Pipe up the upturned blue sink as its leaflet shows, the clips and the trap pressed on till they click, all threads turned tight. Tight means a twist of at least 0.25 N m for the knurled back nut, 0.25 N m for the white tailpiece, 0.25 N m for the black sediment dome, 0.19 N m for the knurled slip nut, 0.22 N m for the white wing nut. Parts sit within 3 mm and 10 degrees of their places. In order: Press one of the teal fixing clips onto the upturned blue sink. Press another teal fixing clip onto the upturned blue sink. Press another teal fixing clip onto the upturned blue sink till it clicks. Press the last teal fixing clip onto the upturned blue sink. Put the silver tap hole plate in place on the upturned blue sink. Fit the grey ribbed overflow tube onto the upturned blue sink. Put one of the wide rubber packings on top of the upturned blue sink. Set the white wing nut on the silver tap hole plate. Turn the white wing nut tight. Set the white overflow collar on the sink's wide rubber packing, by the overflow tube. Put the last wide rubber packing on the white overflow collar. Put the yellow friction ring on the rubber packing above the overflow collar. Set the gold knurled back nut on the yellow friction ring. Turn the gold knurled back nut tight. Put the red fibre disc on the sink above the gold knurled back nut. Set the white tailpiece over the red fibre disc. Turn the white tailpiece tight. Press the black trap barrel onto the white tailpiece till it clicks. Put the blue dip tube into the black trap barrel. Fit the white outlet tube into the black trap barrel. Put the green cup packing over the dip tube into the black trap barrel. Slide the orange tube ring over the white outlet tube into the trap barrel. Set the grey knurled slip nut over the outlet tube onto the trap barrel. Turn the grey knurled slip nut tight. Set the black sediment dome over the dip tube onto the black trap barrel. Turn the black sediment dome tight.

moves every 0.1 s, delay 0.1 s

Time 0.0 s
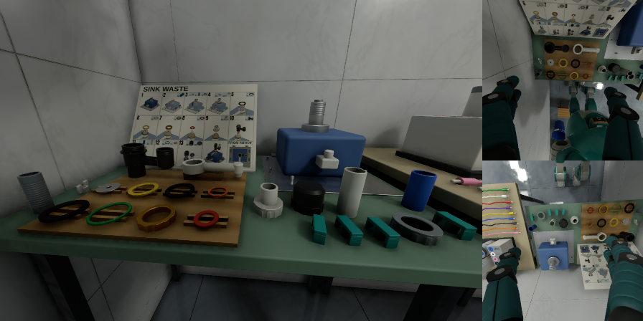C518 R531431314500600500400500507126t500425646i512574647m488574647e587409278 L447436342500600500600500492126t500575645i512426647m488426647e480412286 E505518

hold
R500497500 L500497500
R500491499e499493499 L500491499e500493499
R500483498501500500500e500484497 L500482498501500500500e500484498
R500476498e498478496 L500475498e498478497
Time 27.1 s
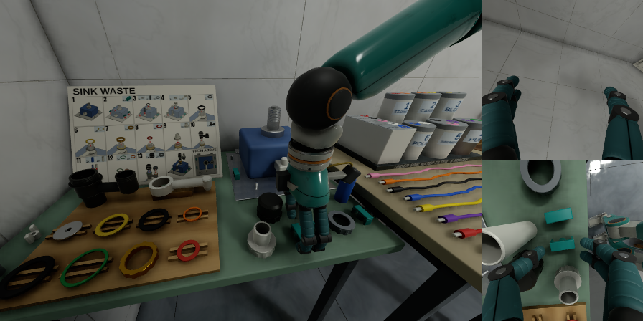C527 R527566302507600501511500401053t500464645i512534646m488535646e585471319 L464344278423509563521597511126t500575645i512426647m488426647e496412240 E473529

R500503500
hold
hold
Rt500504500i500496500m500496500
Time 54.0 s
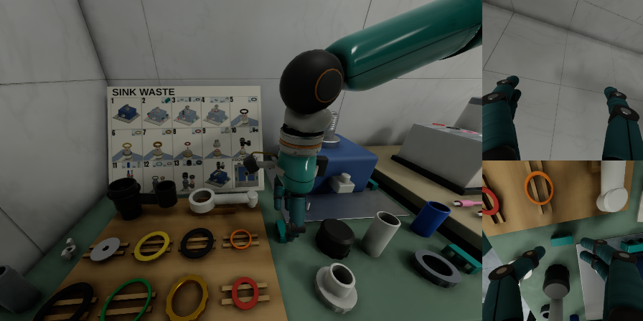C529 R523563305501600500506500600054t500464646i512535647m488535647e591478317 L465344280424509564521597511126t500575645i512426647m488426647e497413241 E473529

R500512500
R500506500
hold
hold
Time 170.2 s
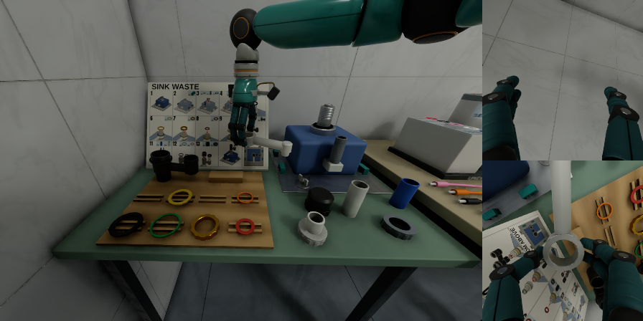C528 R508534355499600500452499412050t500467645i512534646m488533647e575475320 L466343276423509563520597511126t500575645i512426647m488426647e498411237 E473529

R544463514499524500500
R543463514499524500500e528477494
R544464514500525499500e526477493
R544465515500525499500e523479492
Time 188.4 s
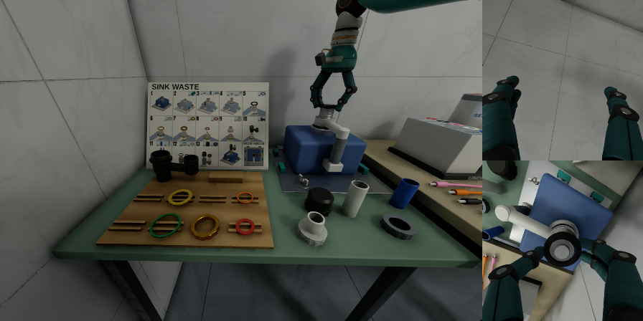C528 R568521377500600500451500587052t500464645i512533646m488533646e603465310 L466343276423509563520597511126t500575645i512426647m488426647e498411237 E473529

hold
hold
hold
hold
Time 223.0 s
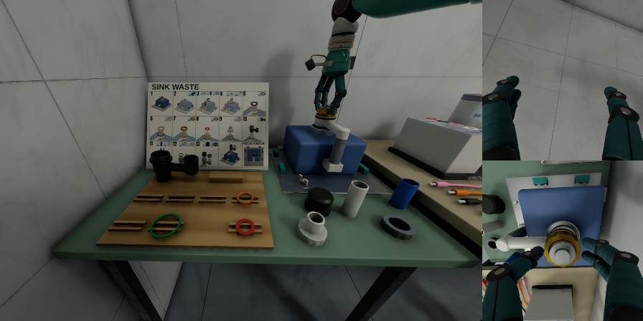C528 R567523377502600499478501598059t500462645i512537647m488538647e602465311 L466343276423509563520597511126t500575645i512426647m488426647e498411237 E473529

R500500500498445501500
R500501500498445501500
R500500500499444500500
R500500500499444500500
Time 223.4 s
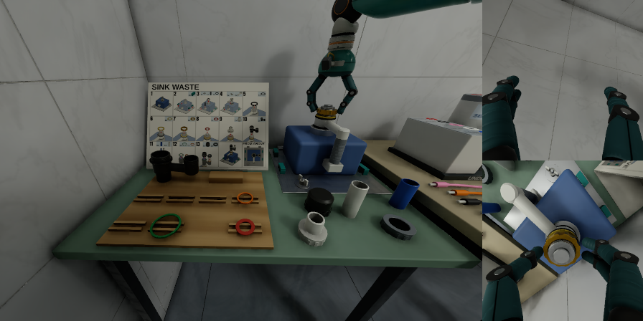C528 R567523377502600499413502550059t500461645i512537647m488538647e602465311 L466343276423509563520597511126t500575645i512426647m488426647e498411237 E473529

R500500500498444501500e500497500
R500500501498445501500
R500499501498444500500
R500500500498444500500
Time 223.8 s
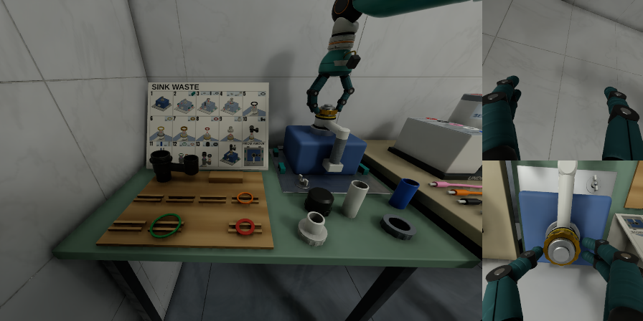C528 R567523377502600499405502469059t500461645i512537647m488538647e602464311 L466343276423509563520597511126t500575645i512426647m488426647e498411237 E473529

R500501500498444501500
R500501500499445501500
R500500500499444501500e501497499
R500499500499444500500i500499500m500499500
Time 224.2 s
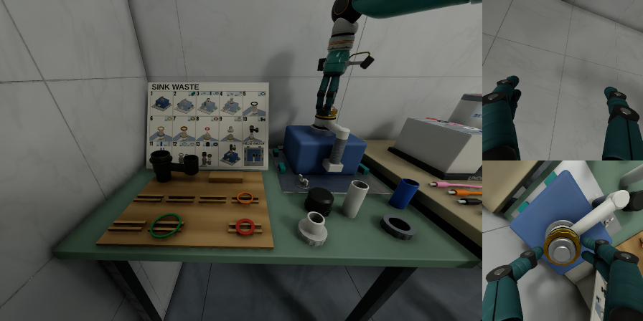C528 R567523377502600499460500408059t500461645i512537647m488538647e602464311 L466343276423509563520597511126t500575645i512426647m488426647e498411237 E473529

R500499500499459500500t500505500i500495500m500495500
R500501499499481500500
Rt500505500i500495500m500495500
R500500500t500499500i500499500m500495500
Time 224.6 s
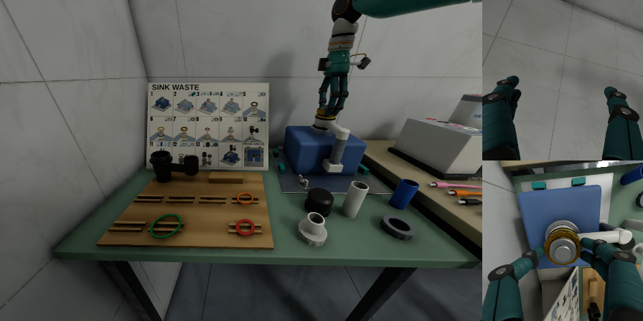C528 R566527375502600499495499400053t500463646i512534647m488533647e600469309 L464348275423509564521597511126t500575645i512426647m488426647e496416237 E473529

Rt500503500i500498500m500498500
Rt500509499i500494499m500495499
Rt500514497i500490498m500492498
Rt500514497i500489498m500490498
R500500500500515500500t500514497i500488498m500489498
R500500500501537500500
R500500500502551499500
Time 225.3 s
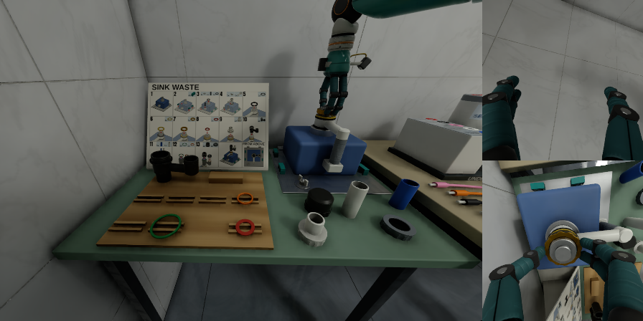C528 R567523377502600499480499402050t500465645i512533647m488532646e602465311 L466344276423509563520597511126t500575645i512426647m488426647e498412237 E473529

R499500500502555499500t500514497i500489498m500490498
R499500499501555500500e500497500
R499500499502555500500
R499500499502556499500
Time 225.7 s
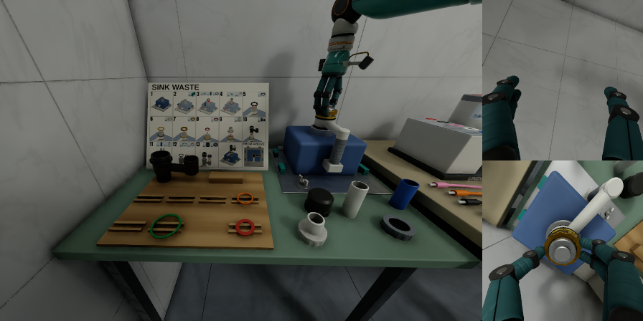C528 R566527375502600499414501448050t500465645i512532646m488532646e600469309 L464348275423509564521597511126t500575645i512426647m488426647e496416236 E473529

R499500499502556499500
R499500499501556499500
R499500499501556500500
R498500499502555499500e500498500
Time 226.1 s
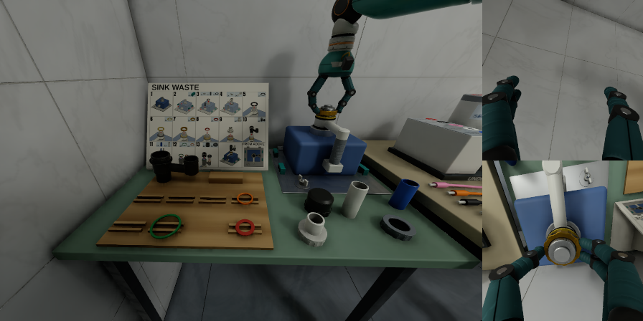C528 R566527375502600499405502530050t500464646i512532646m488532646e600470309 L464348275423509564521597511126t500575645i512426647m488426647e496416236 E473529

R498500499502555499500
R498500499501556499500
R498500499501556500500
R497500500502555499500
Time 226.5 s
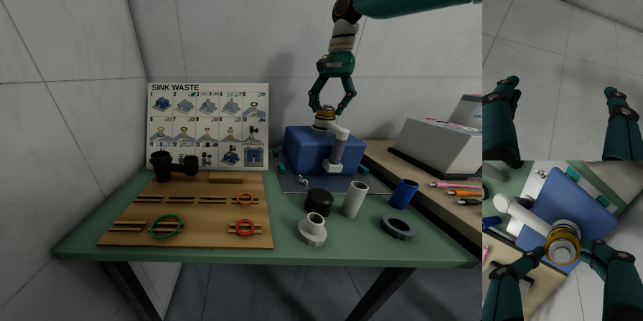C528 R566528375502600499458502591050t500465645i512532646m488532646e600470309 L464348275423509564520597511126t500575645i512426647m488426647e496416237 E473529

R497500500502555499500e499498501
R497500500502556500500
R497500500502556500500
R497500501502556500500
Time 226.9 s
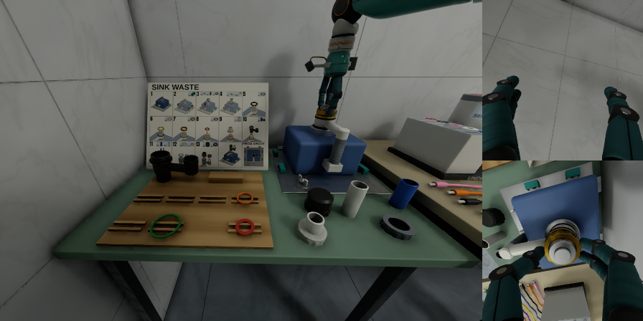C528 R568523377503600499539500592050t500465645i512532646m488532646e602465311 L466343276423509563520597511126t500575645i512426647m488426647e498412238 E473529

R497500501502556500500
R498500501502556500500
R498500501502556500500e499498501
R498500502502556499500
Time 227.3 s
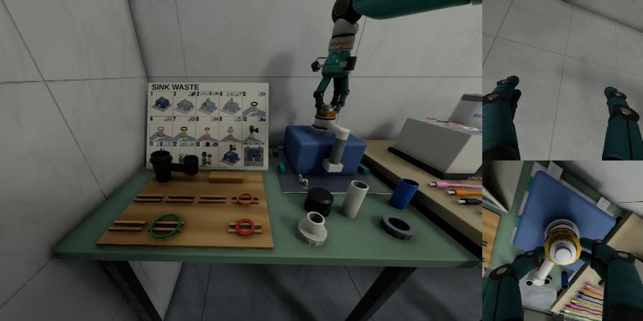C528 R567523376502600499594498533050t500466645i512533646m488533647e602465311 L466343276423509563520597511126t500575645i512426647m488426647e498411238 E473529

R499500502502556499500
R499500502502556499500
R499500501502555499500
R499500501502541499500e500497500
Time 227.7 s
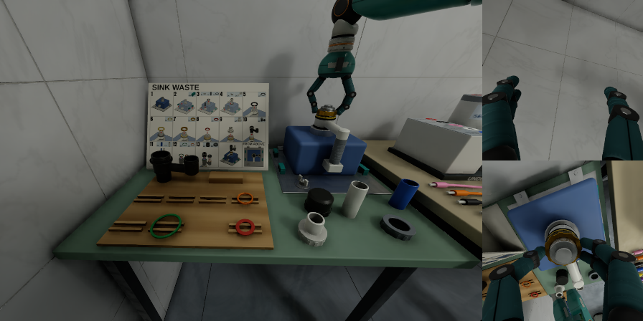C528 R566528375502600499587498451050t500466645i512534647m488533647e600470309 L464348275423509564521597511126t500575645i512426647m488426647e496416237 E473529

R500500501501519500500
hold
hold
Rt500513498
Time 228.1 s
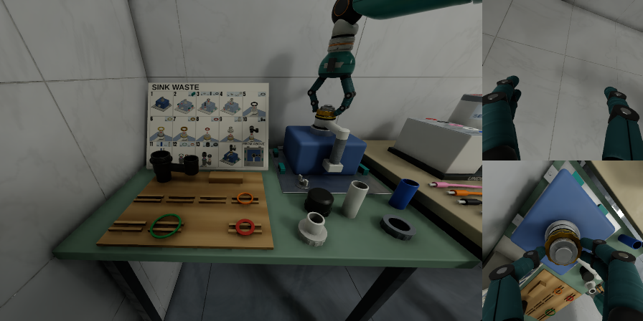C528 R567524377502600500572498430054t500465645i512536647m488535647e602465311 L466343276423509563520597511126t500575645i512426647m488426647e498412237 E473529

Rt500506499i500495499m500495499
Rt500499500i500501500m500501500
Rt500498500i500502500m500502500
Rt500497500i500502500m500502500
Rt500497500i500502500m500502500
Ri500502500m500502500
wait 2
R500500500499485500500
R500500500499463500500
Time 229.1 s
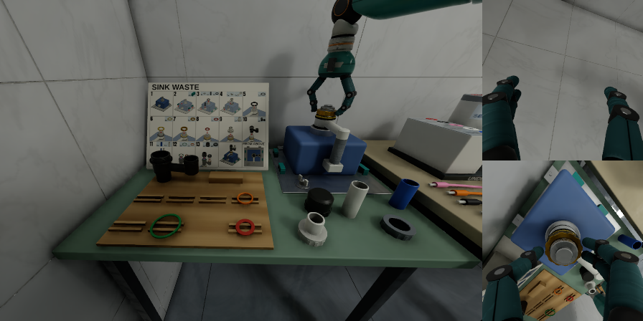C528 R567524377502600499578498437059t500462645i512538647m488537647e602465311 L466343276423509563520597511126t500575645i512426647m488426647e498412237 E473529

R500500500499449500500
R500500500498445500500
R500500500498444501500
R500500500498444501500
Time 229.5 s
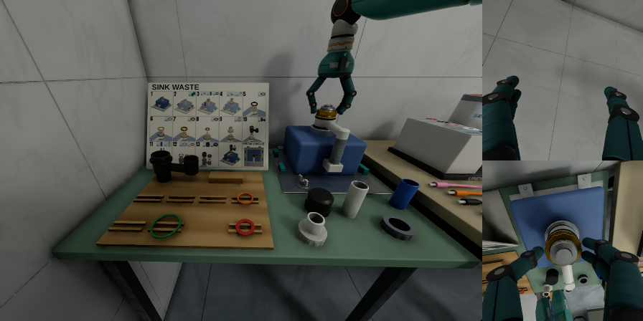C528 R567524377502600499599498512059t500462645i512538647m488537647e602466311 L466344276423509563520597511126t500575645i512426647m488426647e498412237 E473529

R500500500498445501500e500497500
R499500500498444501500
R500499500499444501500
R500500500499445500500
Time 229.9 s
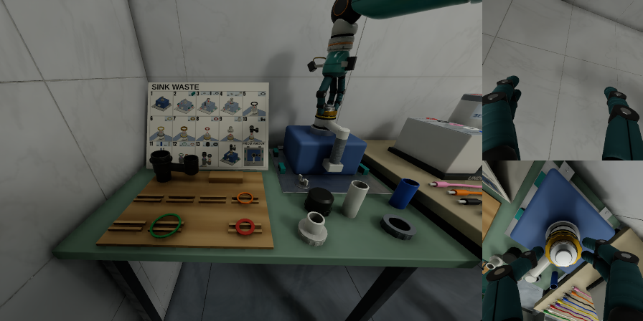C528 R567523377502600499558500581059t500462645i512538647m488537647e602465311 L466343276423509563520597511126t500575645i512426647m488426647e498411237 E473529

R501500500499444500500
R500500500498444501500
R500500500498445501500e500498500
R500501500498444500500
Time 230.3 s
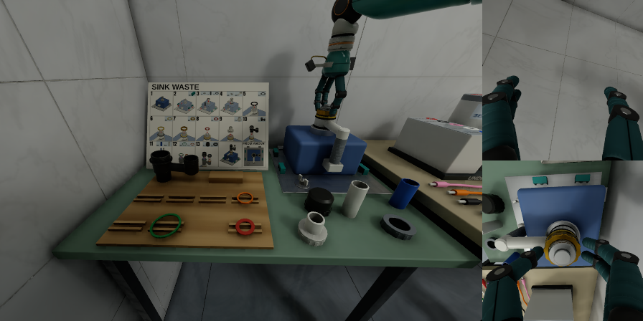C528 R567523377502600499479501598059t500462645i512538647m488537647e602465311 L466343276423509563520597511126t500575645i512426647m488426647e498411237 E473529

R500500500499444500500
R500500500498444501500
R500500500498444501500
R500500500498444500500
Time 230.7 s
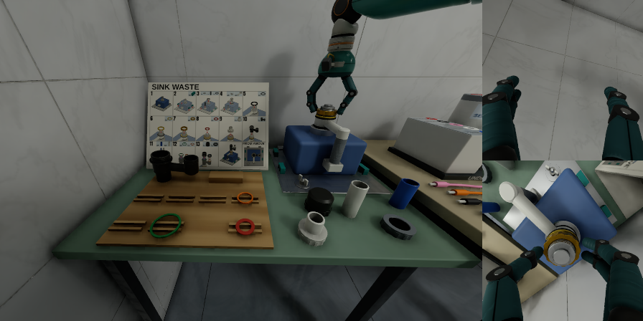C528 R567523377502600499413502549059t500461645i512538647m488537647e602465311 L466343276423509563520597511126t500575645i512426647m488426647e498411237 E473529

R500500500499444500500e500497500
R500500500499445501500
R500499500498445501500
R500501500498444500500
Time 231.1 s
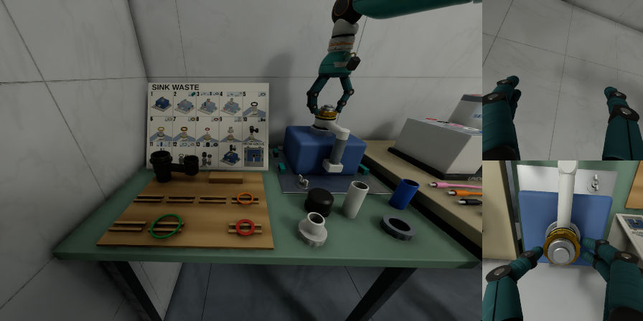C528 R566528375502600499405502470059t500461645i512538647m488537647e600469309 L464348275423509564521597511126t500575645i512426647m488426647e496416236 E473529

R499500501498444500500
R499500500498444501500
R500500500499444501500e501497500
R501500500499444501500i500499500m500499500
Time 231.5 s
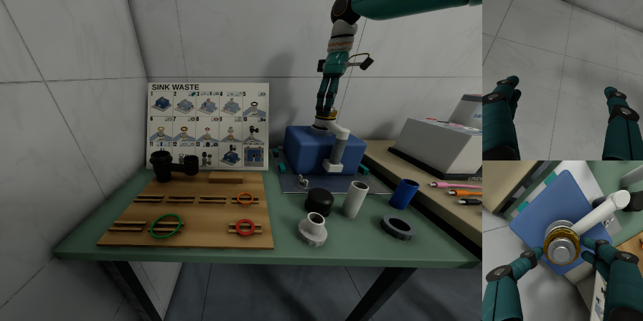C528 R567524377502600499460500408059t500461645i512538647m488537647e602465311 L466344276423509563520597511126t500575645i512426647m488426647e498412237 E473529

R500499500499459500500t500505500i500495500m500495500
R500500500499482500500
R500500500500495500500t500505500i500495500m500495500
Rt500499500i500499500m500495500
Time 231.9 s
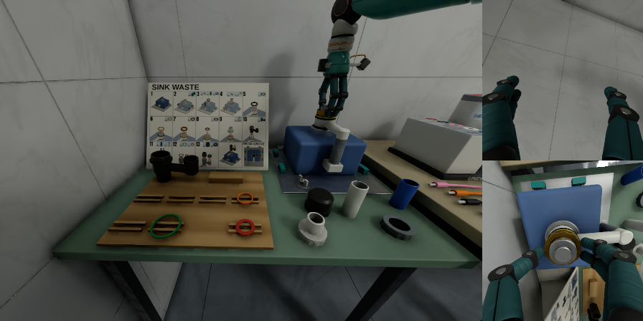C528 R567523377502600499497499400053t500464645i512535647m488533647e602465311 L466344276423509563520597511126t500575645i512426647m488426647e498412237 E473529

Rt500504500i500497500m500497500
Rt500509499i500493499m500494499
Rt500515497i500489498m500491498
hold
R500500500500515500500t500515497i500488498m500489498
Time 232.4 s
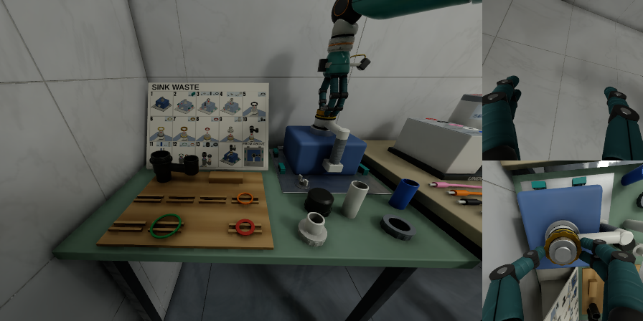C528 R567523377502600499497500400050t500466645i512534647m488532647e602465311 L466344276423509563520597511126t500575645i512426647m488426647e498412237 E473529

R500500500501537500500t500514497
R500500500501551499500
R500500500501555499500e500498499
R499500499502556499500
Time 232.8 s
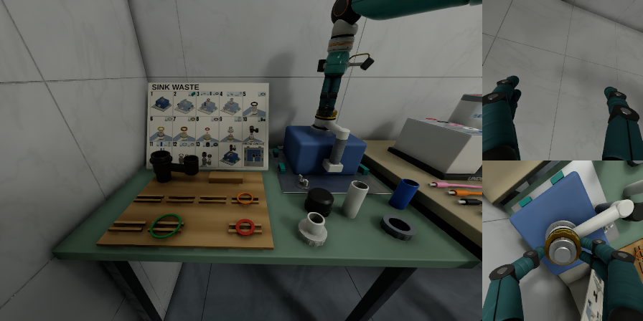C528 R567524377502600499435501424050t500465645i512533647m488532647e601465311 L466344276423509563520597511126t500575645i512426647m488426647e498412237 E473529

R499500499502556499500
R499500499502556500500
R499501499502556499500
R499500499502555499500i500491498m500491498
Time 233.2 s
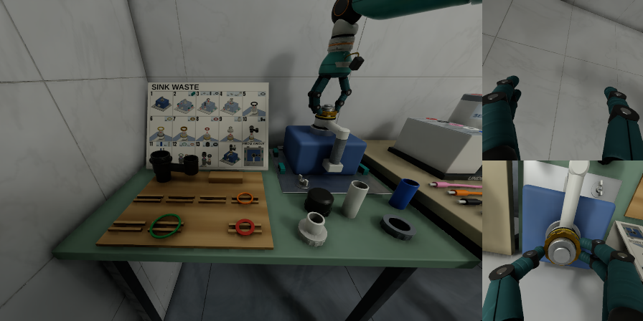C528 R567524377502600499400502497050t500465646i512532646m488531646e602465311 L467343276423509563520597511126t500575645i512426647m488426647e498411237 E473529

R499500499502555499500e500498500
R499500499501556499500
R498500499501556500500
R498500499502556500500
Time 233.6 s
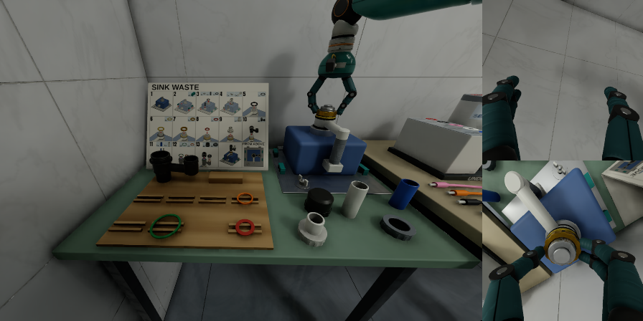C528 R568524377502600499431502572050t500465646i512532646m488531646e602465311 L466344276423509563520597511126t500575645i512426647m488426647e498412237 E473529

R498500499502556499500
R498500499501555499500e499498501
R497500500501556500500
R497500500502556500500
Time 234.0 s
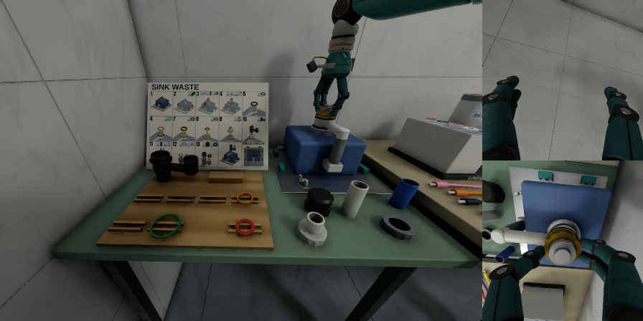C528 R568524377502600499508501600050t500465646i512532646m488531646e602465311 L466344276423509563520597511126t500575645i512426647m488426647e498412237 E473529

R497500500502556500500
R497500501502555500500
R497500501502555500500e498499502
R498500501502556499500
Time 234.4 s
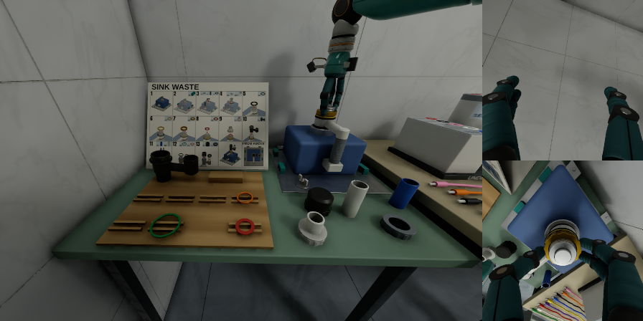C528 R568524376502600499579499562050t500466645i512533646m488532647e602465311 L466343276423509563520597511126t500575645i512426647m488426647e498411237 E473529

R498500502502556499500
R498500502502556500500
R499500502502556500500
R499500502502556499500e499498500
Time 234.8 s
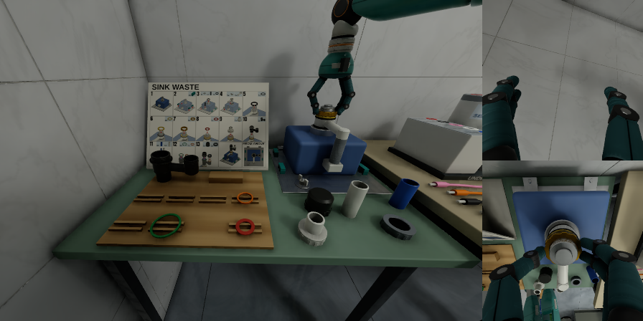C528 R567524376501600499598498483050t500466645i512534646m488533647e602466311 L466343276423509563520597511126t500575645i512426647m488426647e498411238 E473529

R499500501502556498500
R500500501502541499500
R500500501501519500500
hold
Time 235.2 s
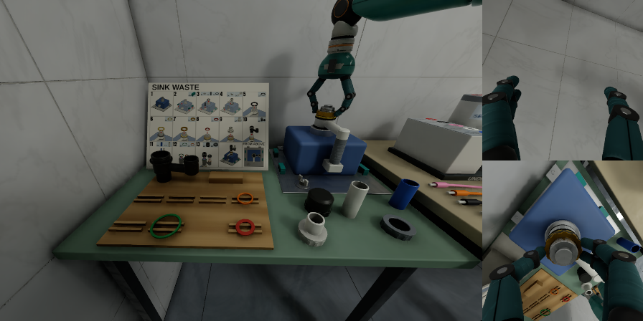C528 R567524376502600500573498431050t500466645i512534646m488533647e602466311 L466344276423509563520597511126t500575645i512426647m488426647e498412237 E473529

hold
Rt500509499i500492499m500492499
Rt500503500i500498500m500498500
Rt500499500i500501500m500501500
Rt500498500i500502500m500502500
Rt500497500i500503500m500503500
Rt500497500
hold
Rm500501500
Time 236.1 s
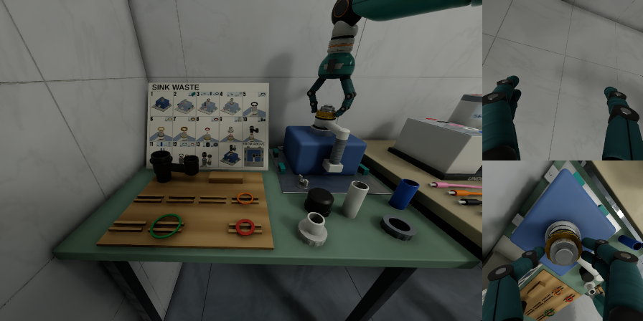C528 R567524377502600499572498431058t500462645i512538647m488537647e602466311 L466344276423509563520597511126t500575645i512426647m488426647e498412237 E473529

R500500500500495500500t500499500
R500500500499475500500
R500500500498455500500
R500500500498447500500
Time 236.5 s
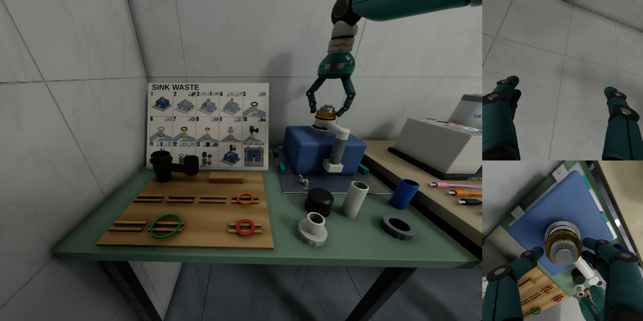C528 R567524377502600499592497460059t500462645i512538647m488537647e602466311 L466344276423509563520597511126t500575645i512426647m488426647e498412237 E473529

R500500500499445501500e501497500
R500500500499445501500
R500500500498446500500
R500500500498445500500
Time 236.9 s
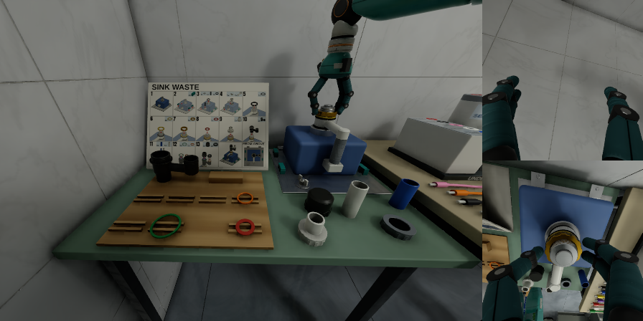C528 R567524377503600499592498540059t500462645i512538647m488537647e602465311 L467343276423509563520597511126t500575645i512426647m488426647e498412237 E473529

R500500500498445501500
R500500500499446501500
R500500500499446501500e501497500
R500500500498445500500
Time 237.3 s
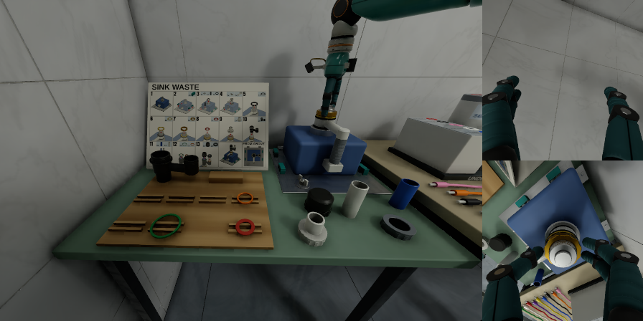C528 R567524377502600499533500594059t500462645i512538647m488537647e602465311 L466343276423509563520597511126t500575645i512426647m488426647e498412237 E473529

R500500500498445500500
R500500500498445501500
R500500500498445501500
R500500500499446500500
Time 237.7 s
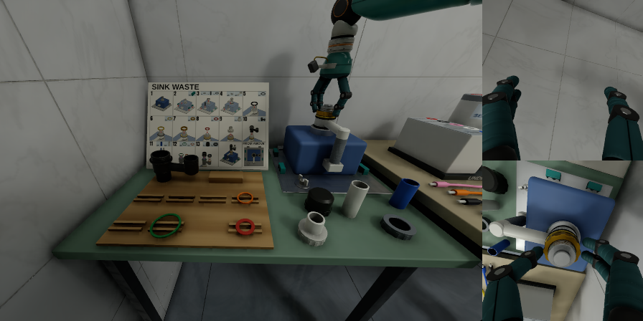C528 R567524377502600499453502588059t500461645i512538647m488537647e602465311 L467343276423509563520597511126t500575645i512426647m488426647e498411237 E473529

R500500500499446500500e500497500
R500500500498445501500
R500499500498450501500t500505500i500495500m500495500
R500501500499470500500t500501500
